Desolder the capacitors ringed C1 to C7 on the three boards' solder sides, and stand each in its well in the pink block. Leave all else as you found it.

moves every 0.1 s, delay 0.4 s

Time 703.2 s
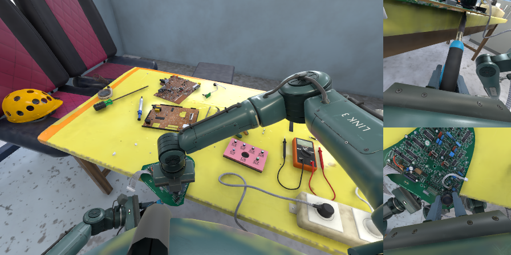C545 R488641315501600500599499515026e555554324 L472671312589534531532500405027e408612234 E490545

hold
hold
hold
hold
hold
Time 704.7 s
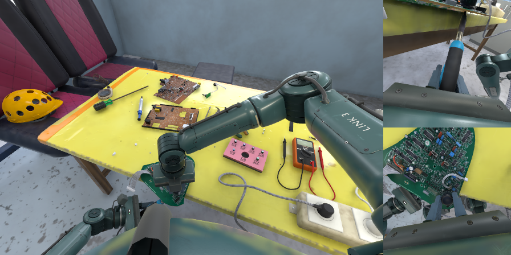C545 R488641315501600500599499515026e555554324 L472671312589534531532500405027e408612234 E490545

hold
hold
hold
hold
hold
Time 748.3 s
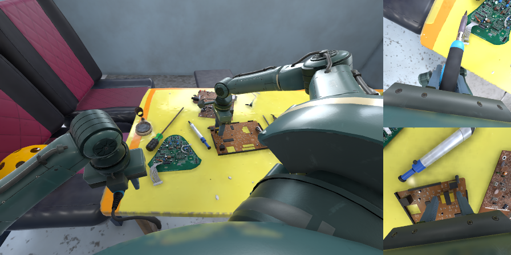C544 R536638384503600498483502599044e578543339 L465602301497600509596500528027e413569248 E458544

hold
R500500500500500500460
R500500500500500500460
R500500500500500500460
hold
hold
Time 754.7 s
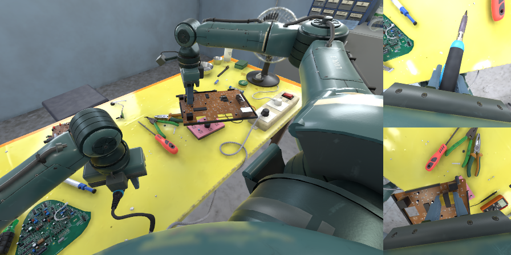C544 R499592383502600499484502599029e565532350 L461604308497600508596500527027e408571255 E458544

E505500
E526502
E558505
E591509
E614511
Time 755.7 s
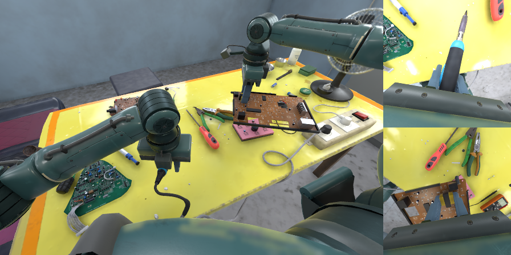C546 R544592367502600498515502599029e596532315 L484604308500600509600500496027e418571274 E480546

hold
hold
hold
hold
hold
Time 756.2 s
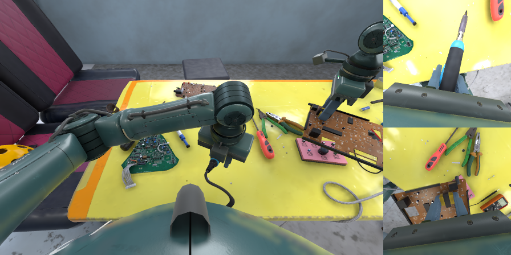C548 R596589341501600497553502585029e623529272 L518601309504600508590500457027e444568305 E500548

L498493501e497490504
L495484502499499500500e494479509
L491471505498497500500e490464513
L489461506498496500500e488452514
L487453507498496500500e487445511
L485450507497496500500e485442507
Re499500502 L485450508497496501500e484440502
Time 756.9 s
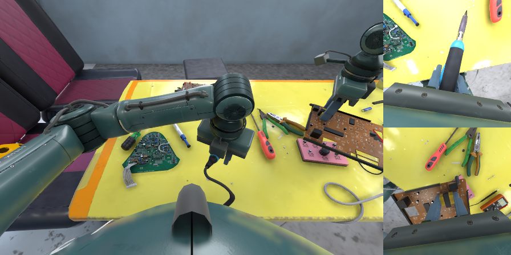C548 R597589340501600497554502584029e623529271 L517597310504600507590500457027e443564307 E500548

L485450509497495501500e484442497
L485451510497495500500e485448493
L483455512497495500500e487457491
L480466518496493501500e487468491
L477479525495491501500e488481493
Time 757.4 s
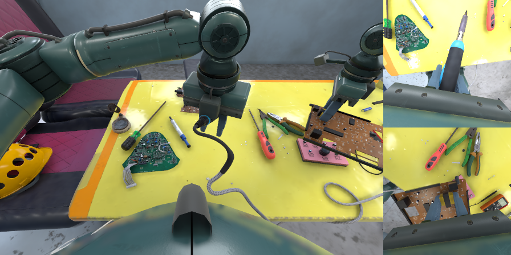C548 R597589340501600497554502584029e623530271 L509569315502600503594499465027e434529311 E500548

L474491534494490501500e489496497
L473500538493489501500e493504500
L473507539493489501500e495506501
L475513536494490501500e498501500
L481524527496491501500e498504501
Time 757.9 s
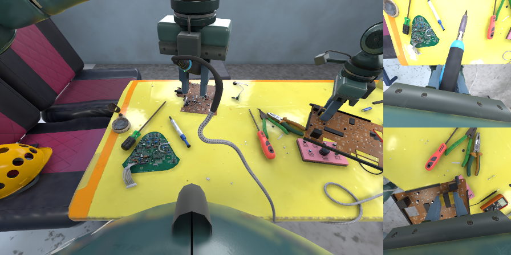C548 R600591340501600498555502584029e626532271 L500556327501600495598498479027e429517309 E500548

L488534519497493501500
L493544512497495501500
L495550508498495501500
L497549506498496500500
L497544505498497500500e501521503
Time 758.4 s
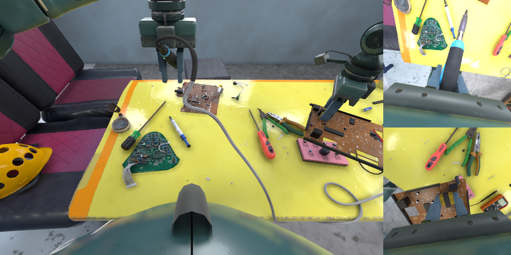C548 R597589340501600498554502584029e623529271 L486564343500599484600499497027e425519308 E500548

L498532504499497500500e500514501
L499520502e502509502
L500509501500499500500
L500503500
hold
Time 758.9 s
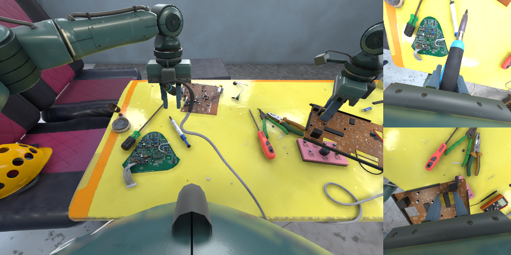C548 R597589340501600497554502584029e623529271 L484588347500598480600500504027e425531310 E500548

hold
L500499500
hold
L500498500
hold
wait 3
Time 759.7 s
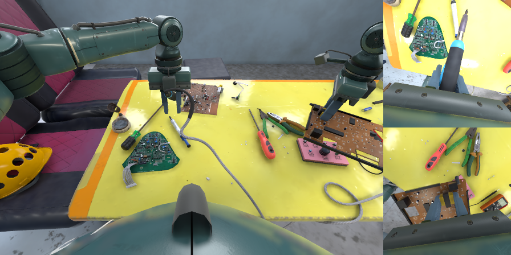C548 R597589340501600497554502584029e623529271 L484591347500598480600501505027e425532310 E500548

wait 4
L493499498500498500500
L484499496499497500500
L471498494499495500500
L460498492498492500500
L453498492498490500500
L450498491497490501500e462497483
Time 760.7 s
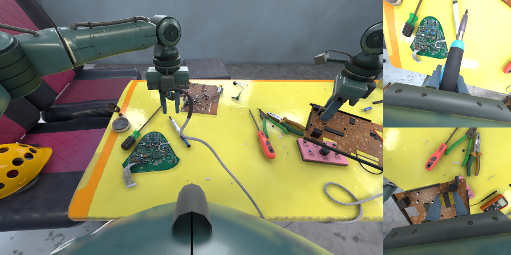C548 R597589340501600497554502584029e623529271 L481590346501598480600501507027e422532309 E500548

L449498491497490501500e462497480
L449498491498490501500e464497478
L450499493498490501500
L454501496497491501500
L464506503498494500500
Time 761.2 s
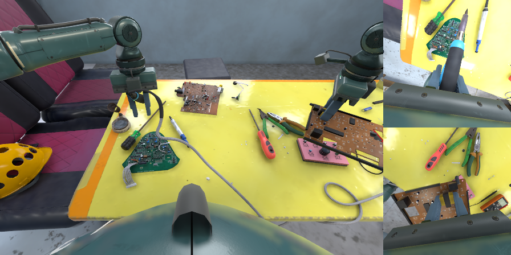C548 R597589340501600497554502584029e623529271 L457589342503597477597502524027e401531301 E500548

L474512509499496500500
L483517515
L490519518
L493520518
L494518518
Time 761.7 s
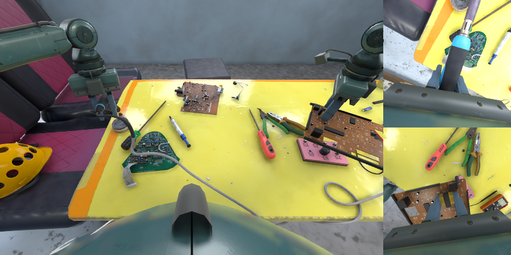C548 R600591340501600498555502584029e626531271 L438594343506596474593504537026e393535294 E500548

L494517517
L495515515
L496511511
L497507507
L498503503
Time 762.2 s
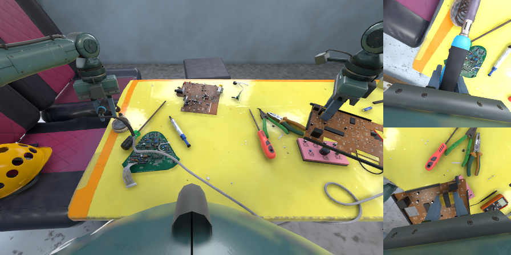C548 R597588340501600497554502584029e623529271 L431602351506596474592505538026e396538298 E500548

L499500501
hold
hold
hold
hold
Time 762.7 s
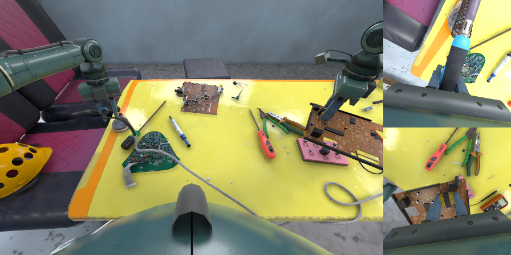C548 R597588340501600497554502584029e623529271 L429606355505597475592505538026e399540299 E500548

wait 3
R492501502499498500500
R483503506499496500500
R470507510500492499500
R460510514500489499500
R453511516500487500500e478500531
R449512517500487500500e475499531
R449513517500487500500e471501532 L500500500
R449513517500486500500e468503531
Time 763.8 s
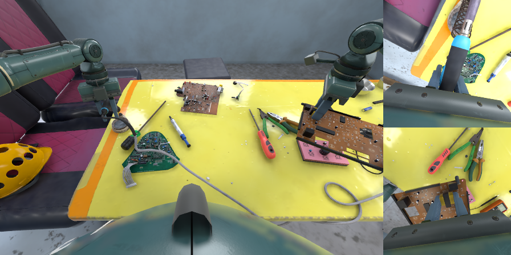C548 R590590342501600498548502588029e621529276 L429606355505597475592505538026e399540299 E500548

R449512517500486500500 Le501496501
R449512517500486499500
R449512518500486499500
R450513517500487500500
R449512517500487500500
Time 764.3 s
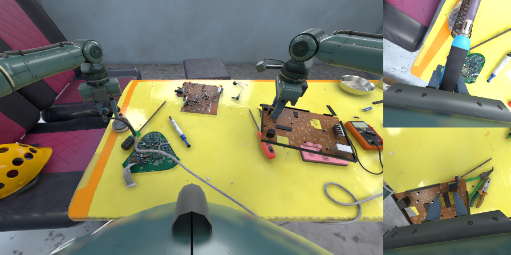C548 R560599353500600499522501597029e603531296 L429606355505597475592505538026e399540299 E500548

R450513517501487499500
R452517516501488499500
R457521515500490500500
R464530514500494500500
R471538512501497499500
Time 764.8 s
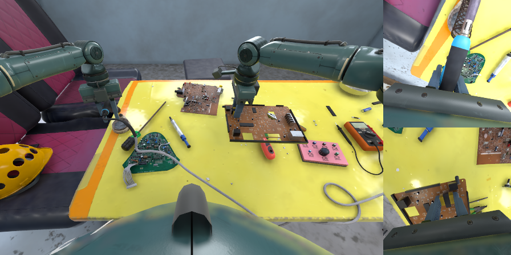C548 R536606361500600499499501600029e584536307 L429607355505597475592505538026e399540299 E500548

R478540509
R484536507
R492529504
R498522502
R502513501
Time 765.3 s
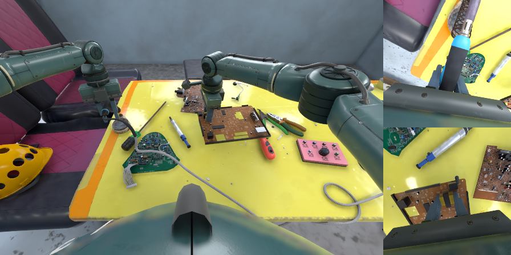C548 R512623369500600499483501598029e553551311 L429607355505597475592505538026e399540299 E500548

R502508500
hold
R501500500
hold
hold
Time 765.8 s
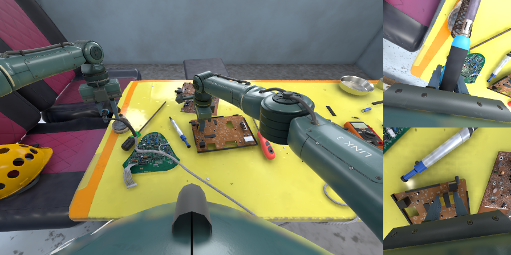C548 R508636371500600500483500599029e542558308 L429607355505597475592505538026e399540299 E500548

hold
hold
hold
R501499499
hold
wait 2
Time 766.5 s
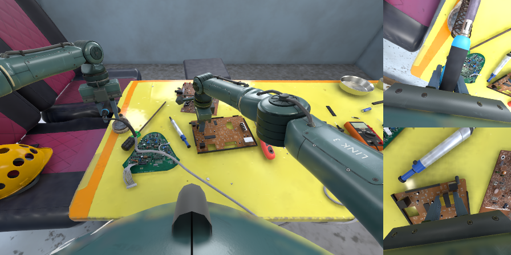C548 R509636371500600500483500599029e541558307 L429607355505597475592505538026e399540299 E500548

hold
R501501499
R501503499
R500503499
R499503500
R499504500
R500499500500500500500
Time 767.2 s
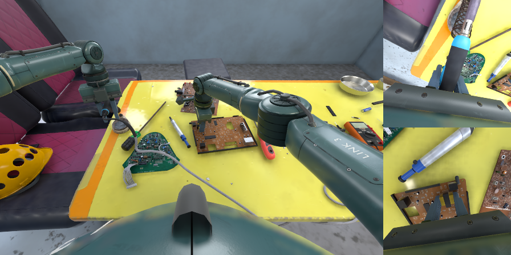C548 R509637371500600500483500599029e542558308 L429607355505597475592505538026e399540299 E500548

hold
R500497501
hold
hold
hold
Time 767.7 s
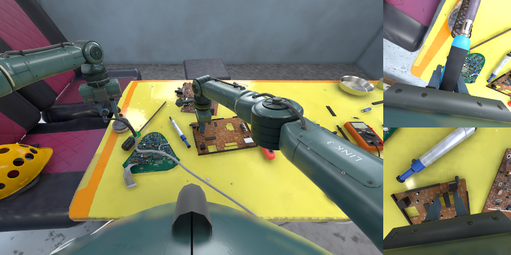C548 R509638371501600500483501598029e540559307 L429607355505597475592505538026e399540299 E500548

R501500500500500500516
R500500500
hold
R499500499500500500500
hold
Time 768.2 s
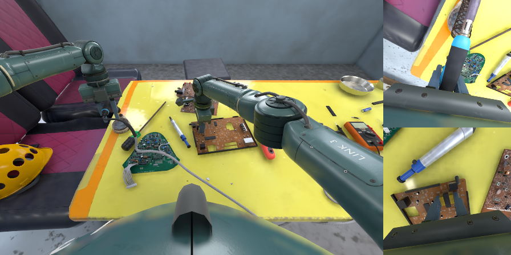C548 R509638371501600500483500598030e540559307 L429607355505597475592505538026e399540299 E500548

R501496500
R500490500
R500481500
R500475499
R500470495500502501500
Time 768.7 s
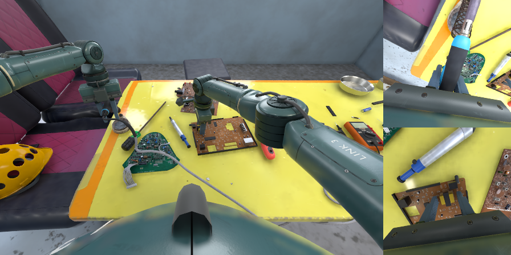C548 R509637371501600500483500599045e541559307 L429607355505597475592505538026e399540299 E500548

R500469488500504501500
R501471477500507500500e538479504
R501473465499510500500e539478502
R502475456499513500500
R502476452499515500500
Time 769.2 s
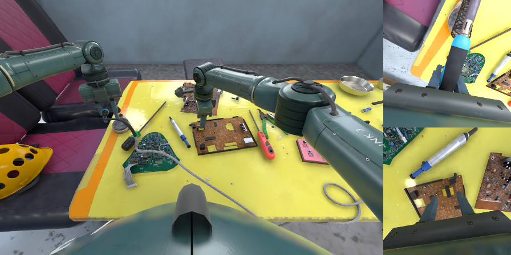C548 R509624368500600500486500599045e554551311 L429607355505597475592505538026e399540299 E500548

R502477451499515501500
R502477451499515501500
R501482450498515500500e522487494
R500487449498515500500e515488496
R499495448498514500500
